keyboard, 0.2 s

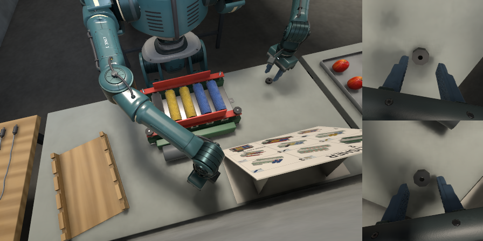R 30 620 103, -4 100 -4, 59 5 80, 46. L 370 621 545, 0 100 -1, -43 1 90, 46. Base. Camera 1491, -6 89 46, 100 7 0

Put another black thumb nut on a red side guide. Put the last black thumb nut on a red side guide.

R> w1
